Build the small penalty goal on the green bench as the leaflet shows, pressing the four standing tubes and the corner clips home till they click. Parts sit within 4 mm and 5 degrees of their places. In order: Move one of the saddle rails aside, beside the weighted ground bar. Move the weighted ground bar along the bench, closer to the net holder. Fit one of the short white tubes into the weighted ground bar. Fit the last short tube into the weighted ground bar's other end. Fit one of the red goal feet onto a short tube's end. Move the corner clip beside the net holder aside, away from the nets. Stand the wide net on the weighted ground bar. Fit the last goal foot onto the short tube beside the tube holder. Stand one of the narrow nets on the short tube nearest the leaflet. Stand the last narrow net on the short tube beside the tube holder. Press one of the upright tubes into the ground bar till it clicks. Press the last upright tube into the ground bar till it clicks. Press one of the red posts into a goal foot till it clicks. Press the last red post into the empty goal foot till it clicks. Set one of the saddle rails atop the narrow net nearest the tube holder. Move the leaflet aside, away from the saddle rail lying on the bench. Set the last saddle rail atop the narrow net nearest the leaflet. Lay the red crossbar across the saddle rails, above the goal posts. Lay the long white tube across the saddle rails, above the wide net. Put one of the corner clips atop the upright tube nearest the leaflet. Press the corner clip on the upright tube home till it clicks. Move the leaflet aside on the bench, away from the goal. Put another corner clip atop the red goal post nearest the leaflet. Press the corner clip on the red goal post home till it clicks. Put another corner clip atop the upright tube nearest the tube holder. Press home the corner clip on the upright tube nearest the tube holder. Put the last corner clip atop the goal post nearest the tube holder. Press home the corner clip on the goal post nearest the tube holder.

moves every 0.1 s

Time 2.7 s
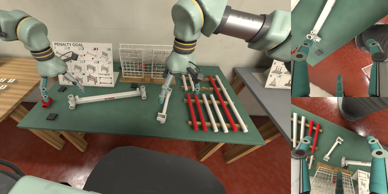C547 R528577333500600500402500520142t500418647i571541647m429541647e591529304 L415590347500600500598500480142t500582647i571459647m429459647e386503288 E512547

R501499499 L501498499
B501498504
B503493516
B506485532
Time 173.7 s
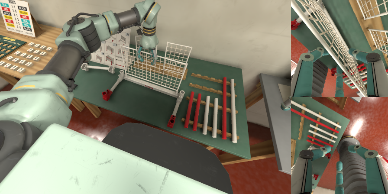C556 R611575293500600499458499409052t500466647i529517646m470517646e642536233 L505609390500600501544499590055t500536647i531482647m469482647e449554346 E520556

L493448493499499500500e497472500
L485450487499496500500
L469458475500491500500
L454466463500487500500
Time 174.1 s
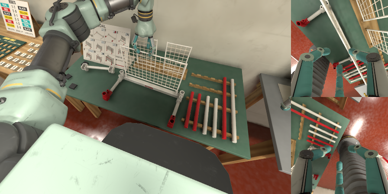C556 R611576293500600499458499409052t500466647i529517646m470517646e642536233 L499593385500600501538499593055t500536647i531482647m469482647e443544345 E520556

L444473455499484500500
L440475452499483500500
L440476451499482500500
L441476452499482500500
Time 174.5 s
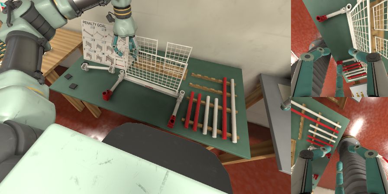C556 R611575293500600499458499409052t500466647i529517646m470517646e642536233 L479585368500600502518498598055t500536647i531482647m469482647e419541340 E520556

L443476452499482500500
L445477454498483500500
L452480459498485500500
L461485468499488500500
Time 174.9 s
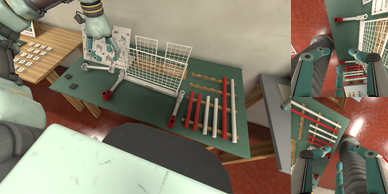C556 R611575293500600499458499409052t500466647i529517646m470517646e642536234 L461577353501600501498499600055t500536647i531482647m469482647e400539329 E520556

L476490480499492501500
hold
hold
hold
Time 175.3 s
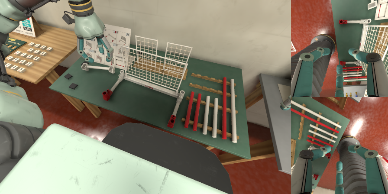C556 R612576293500600499458499409052t500466647i529517646m470517646e642536234 L457576350500600500493500600055t500536647i531482647m469482647e394539325 E520556

L500499499
hold
B503507508
B509520524
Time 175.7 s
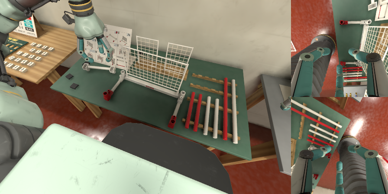C555 R611576294500600500458500409052t500466647i529517646m470517646e642536233 L456575350499600500493500600055t500536647i531482647m469482647e394539327 E520556

B515535541
B518546553
B520552559
B520551559
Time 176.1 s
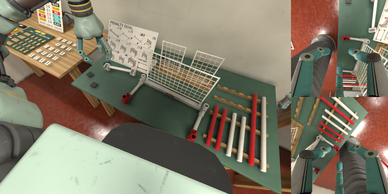C556 R610576294500600499458499409052t500466647i529517646m470517646e644536229 L455576351500600499493501600055t500536647i531482647m469482647e398539324 E520556

B518543551
B512531536
B506515518
B505509512
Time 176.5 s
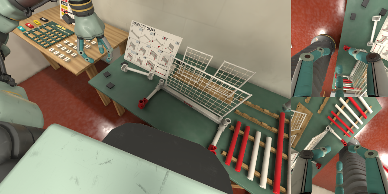C556 R613575292501600499458499409052t500466647i529517646m470517646e646536230 L458576348501600499493501600055t500536647i531482647m469482647e398538323 E520556

B512515522
L501500502500500500500 B522528540
B530538554
B534544560
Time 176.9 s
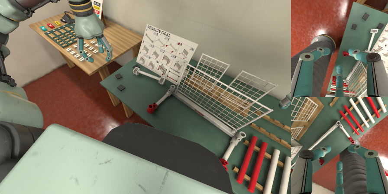C555 R610576295500600500458499409052t500466647i529517646m470517646e641536231 L455575352499600500493500600055t500536647i531482647m469482647e395539327 E520556

B533544559
B529538551
B520527537
B510513519
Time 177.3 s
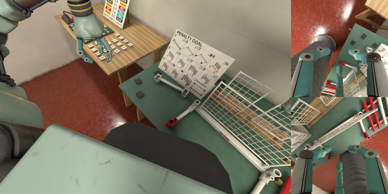C556 R612575291501600498458499409052t500466647i529517646m470517646e645536227 L457576348501600499493501600055t500536647i531482647m469482647e398538322 E520556

L507494490
hold
hold
R496500506500500500500
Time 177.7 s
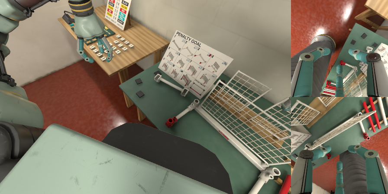C555 R611576294500600500458500409052t500466647i529517646m470517646e641536235 L456575350500600500493500600055t500536647i531482647m469482647e393539327 E520556

hold
R496498502
hold
hold
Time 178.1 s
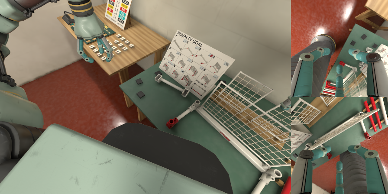C556 R612575293500600499458500409052t500466647i529517646m470517646e643536233 L456576350500600500493500600055t500536647i531482647m469482647e395539325 E520556

hold
hold
hold
R504504511500503500500t500498500i502501500m499501500
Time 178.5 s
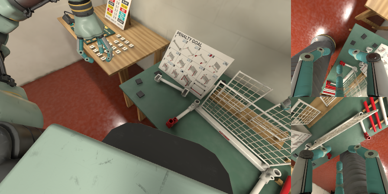C556 R611576293500600500458500409052t500466647i529517646m470517646e642536234 L456576350500600500493500600055t500536647i531482647m469482647e394539325 E520556

R509510524500506500500
R516518540500509500500m499501500
R521523552500512500500
R524527559500514500500
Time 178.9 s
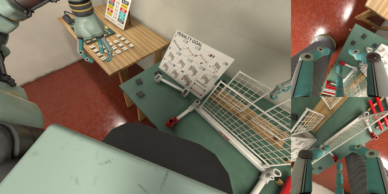C556 R616581305499600499450499414055t500464647i531518647m469518647e641538242 L456576350500600500493500600055t500536647i531482647m469482647e394539325 E520556

R526529563501515499500
R526529563501515499500
R526528562501514499500
R525527560501514499500
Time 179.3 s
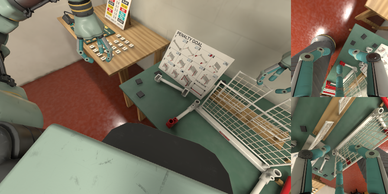C556 R626591328499600499435498424055t500464647i531518647m469518647e634542259 L456576350500600500493500600055t500536647i531482647m469482647e394539325 E520556

R523526557501513499500
R520522549502512499500
R516517538501509499500
R510509522501506499500
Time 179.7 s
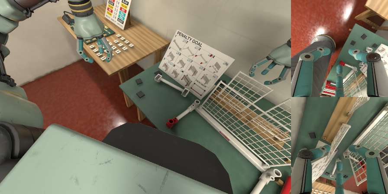C556 R634601347499600499424499435055t500464647i531518647m469518647e623546276 L456576350500600500493500600055t500536647i531482647m469482647e394539325 E520556

R504503509
hold
hold
hold
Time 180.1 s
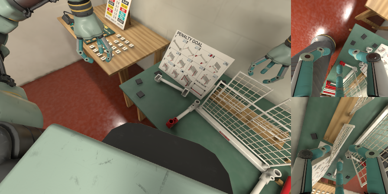C556 R634601349500600499423499436055t500464647i531518647m469518647e620546279 L456576350500600500493500600055t500536647i531482647m469482647e394539325 E520556

hold
hold
R499509497501500500500t500509500i493496500m507496500
R498519496t500513500i490494500m510494500
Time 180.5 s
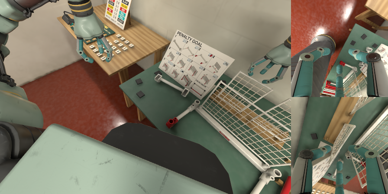C556 R634603348500600500423500436048t500469647i528516647m472516647e621547279 L456576350500600500493500600055t500536647i531482647m469482647e394539325 E520556

R499531495i490494500m510494500
R499537497t500506498i492496498m508496498
R500541498t500501500i498499500m502499500
R500542499i499500500m501500500
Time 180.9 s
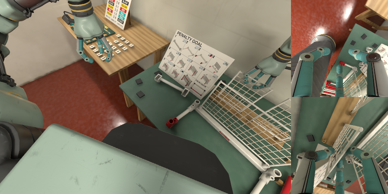C556 R634616348500600500423500436030t500477646i520512646m480512646e621554278 L456576350500600500493500600055t500536647i531482647m469482647e394539325 E520556

R500540499i500500501
R500537499
R500530499
R500523498501500499500
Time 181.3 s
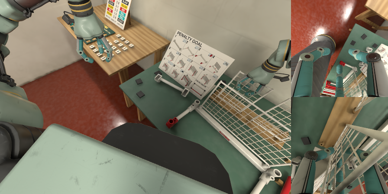C556 R634628348500600500423500436031t500476647i520512647m480512646e619562279 L456576350500600500493500600055t500536647i531482647m469482647e394539325 E520556

R500514498
hold
hold
hold
Rt500505500i496498500m503498500
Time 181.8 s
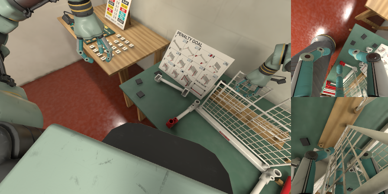C556 R635632348501600501423501436030t500476647i520512647m480512646e619564279 L456576350500600500493500600055t500536647i531482647m469482647e394539325 E520556

Rt500506500
Rt500506500i496497500m504498500
Rt500506500i495497500m504498500
Rt500506500m504498500
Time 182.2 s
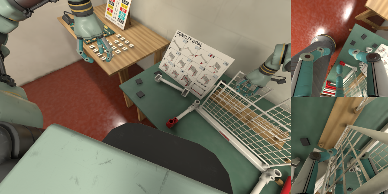C556 R634632348501600501423501436018t500484647i515508647m485509646e619564279 L456576350500600500493500600055t500536647i531482647m469482647e394539325 E520556

Rt500506500i495497500m504497500
Rt500506499i495497499m504497500
Rt500506499i495497499m504497500
Rt500506500i495497500m504497500
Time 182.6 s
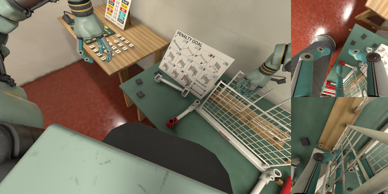C556 R634632348500600501423501436006t500492646i510506646m489507647e619564279 L456576350500600500493500600055t500536647i531482647m469482647e394539325 E520556

Ri496497500m504497500
Rt500499500i496497500m505497500
Rt500499499i495497499m505497499
Rm505497499
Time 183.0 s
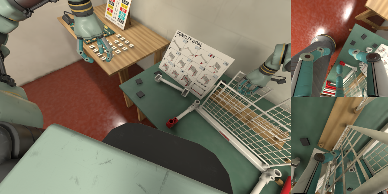C556 R634632348500600501423501436001t500491647i507504648m493504647e619564279 L456576350500600500493500600055t500536647i531482647m469482647e394539325 E520556

Rt500510495i490494493m510494493
Rt500518491i481489485m519489486
Rt500523486i474485478m525485479
Rm524486480
hold
Ri476486480
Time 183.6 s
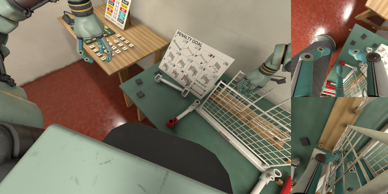C556 R634632348501600501423501436000t500495646i505503646m495503646e619564279 L456576350500600500493500600055t500536647i531482647m469482647e394539325 E520556

hold
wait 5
R499492497
R499487497
R500483498
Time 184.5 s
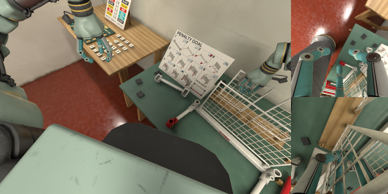C556 R634630348501600501423501436000t500495646i505503646m495503645e620563278 L456576350500600500493500600055t500536647i531482647m469482647e394539325 E520556

R500482498
R499480498
R499479498
R499484498
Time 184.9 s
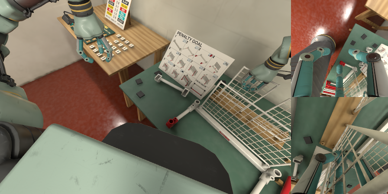C556 R634624348501600501423501436000t500495646i505503646m495503645e621560278 L456576350500600500493500600055t500536647i531482647m469482647e394539325 E520556

R500491498
hold
hold
hold
R491489501500493500500
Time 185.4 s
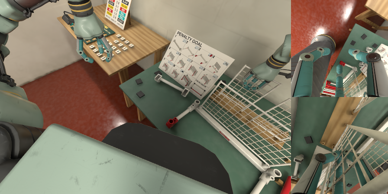C556 R635622348501600501423501436000t500495646i505503646m495503645e621559278 L456576350500600500493500600055t500536647i531482647m469482647e394539325 E520556

R481478504500485500500
R467463509500474500500
R458454511500467500500
R452447513500462500500e484470518
